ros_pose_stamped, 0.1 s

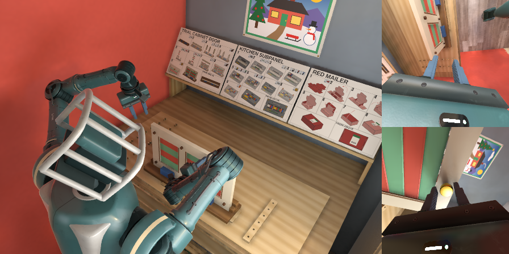R 511 -51 263, 100 1 1, -1 51 86, 40. L 408 217 449, 25 0 -97, -89 40 -23, 36. Base. Camera -256 -565 1154, 62 49 -61, 64 -77 3
right_pose: {position: {x: 0.5112, y: -0.0506, z: 0.2630}, orientation: {x: 0.346, y: 0.614, z: 0.352, w: 0.616}}
right_gripper: {position: 0.0397}
left_pose: {position: {x: 0.4076, y: 0.2166, z: 0.4486}, orientation: {x: -0.543, y: 0.831, z: -0.070, w: 0.102}}
left_gripper: {position: 0.0358}
base: {forward: 0.0000, left: 0.0000, turn_left: 0.000}

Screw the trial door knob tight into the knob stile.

right_pose: {position: {x: 0.5113, y: -0.0506, z: 0.2630}, orientation: {x: 0.346, y: 0.614, z: 0.353, w: 0.616}}
right_gripper: {position: 0.0012}
left_pose: {position: {x: 0.4076, y: 0.2167, z: 0.4486}, orientation: {x: -0.543, y: 0.831, z: -0.069, w: 0.102}}
base: {forward: 0.0000, left: 0.0001, turn_left: 0.000}
